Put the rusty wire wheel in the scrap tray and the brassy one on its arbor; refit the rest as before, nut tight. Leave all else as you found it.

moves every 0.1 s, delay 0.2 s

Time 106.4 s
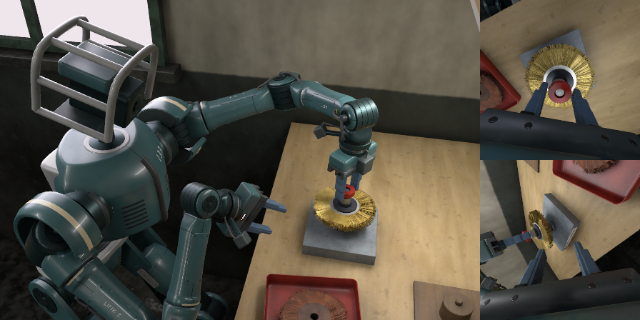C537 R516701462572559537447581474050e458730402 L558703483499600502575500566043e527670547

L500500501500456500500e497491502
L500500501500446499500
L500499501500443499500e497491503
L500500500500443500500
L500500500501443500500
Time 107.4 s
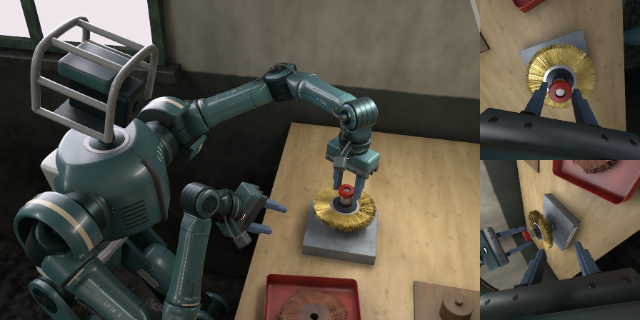C537 R516701462572559537447581474050e458730402 L558703484499600501421499561043e525664548

L500500500501443499500
L500500500500442499500e497492500
L500500500500442500500
L500500500501443500500
L500500500501443499500
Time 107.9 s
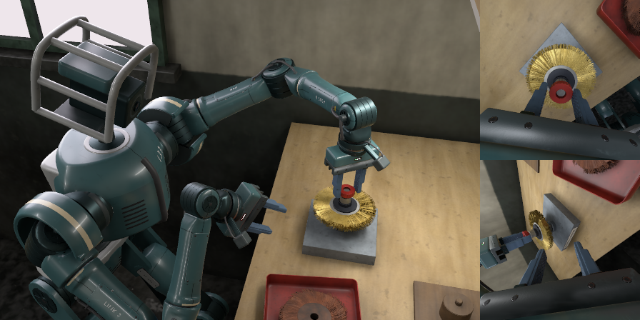C537 R516701462572559537447581474050e458730402 L558703484500600502410501457043e523661548

L500500500501442499500e496491499
L500500500501442499500
L500500500501443499500
L500500500501443499500
L500500500501443499500
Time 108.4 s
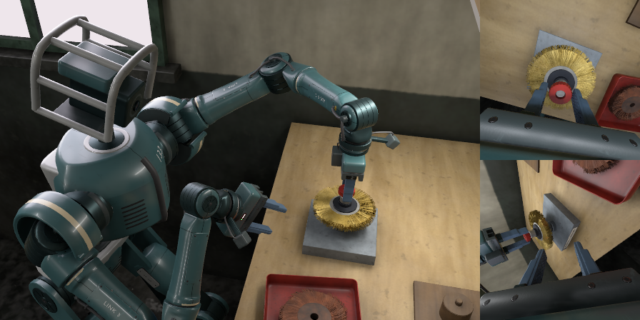C537 R516701462572559537447581474050e458730402 L558703484499600503497503400043e522657547

L499500500500443499500
L500500500500442499500
L500500500501442500500
L500500499501443500500
L500500500501445499500
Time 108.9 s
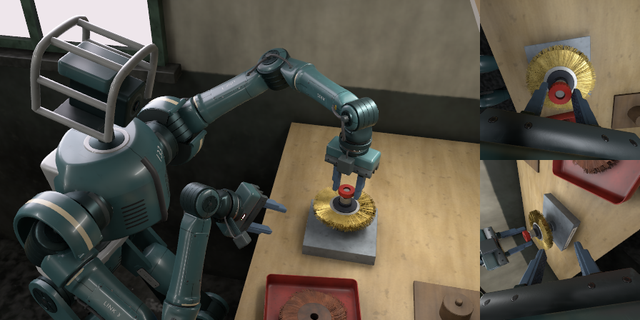C537 R516701462572559537447581474050e458730402 L558703484498600503588503452043e520654547

L500500500501462499500
L499500500500485500500
L500500500
hold
L500500500500500500460
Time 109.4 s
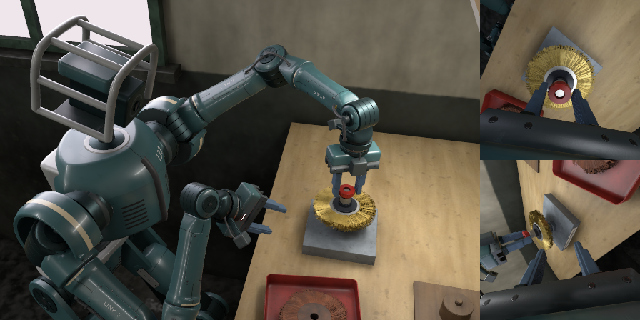C537 R516701461572559537447581474050e458730402 L558703484498600502598502518043e519651546

L500500500500500500460
L500500500500501500460
hold
L501500500500502500500
L501500500499519500500
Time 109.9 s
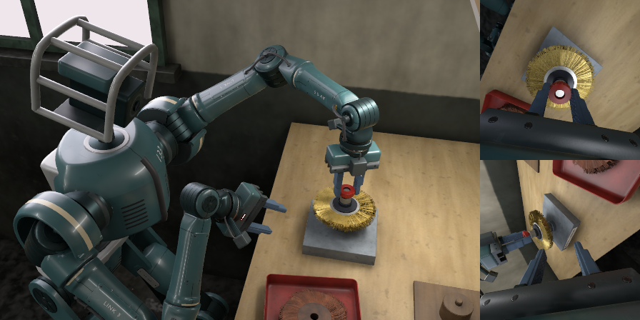C537 R516701462572559537447581474050e458730402 L558703484498600502599502517036e519652546

L501500500499542501500
L501500500499555501500e503506501
L501500500498558502500
L501500500498558502500
L501500500499557502500
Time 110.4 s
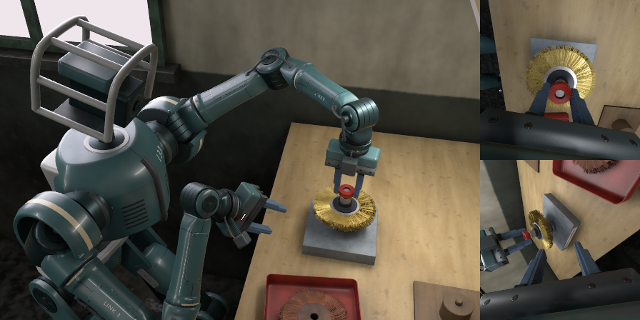C537 R516701462572559537447581474050e458730402 L558703484498600503589503454035e520653546

L501500500499557501500
L501500500499558501500
L501500499499558501500e502505499
L501500499498557501500
L501500499498558501500
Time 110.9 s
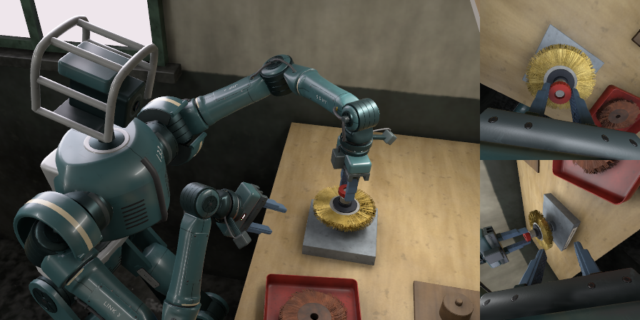C537 R516701462572559537447581474050e458730402 L558703483498600503499503400035e522658547

L501500500498558502500
L500500500498557502500
L500500500498557502500e502504501
L500500500498557502500
L500500500498557502500
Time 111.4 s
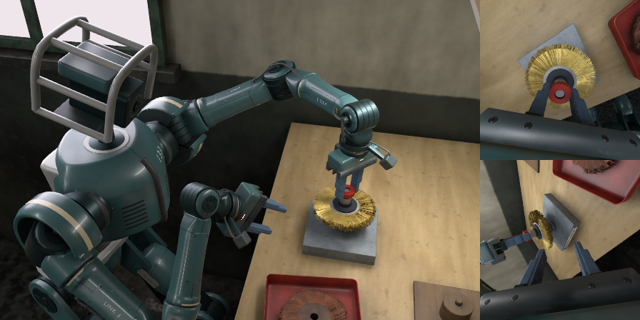C537 R516701461572559537447581474050e458730402 L558703483499600504411500455035e524662547

L500500500498558503500
L500500500498558503500
L500500500499557503500e501504499
L500500501499557502500
L500500501499558502500
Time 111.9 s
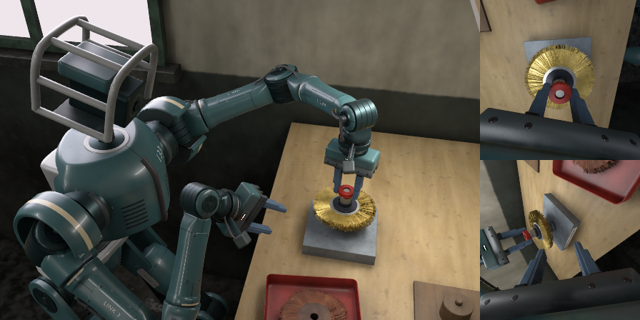C537 R516701462572559537447581474050e458730402 L558703483499600502420498559035e525665547

L501500501500558502500
L501500501499557502500
L501500501499557501500e501502500
L501500501499557501500
L501500501499556501500
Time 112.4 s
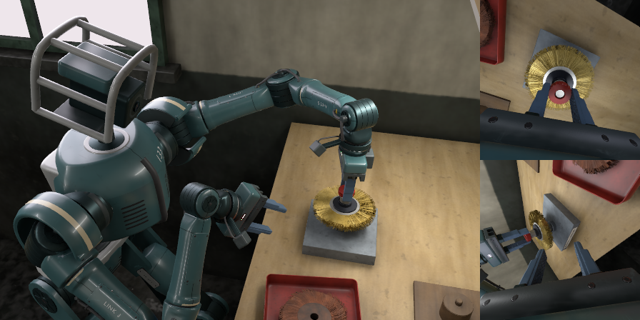C537 R516701461572559537447581474050e458730402 L558703483498600502516498599035e526668547

L501500501499538501500
L501499501499514501500
hold
hold
L500500500500500500500
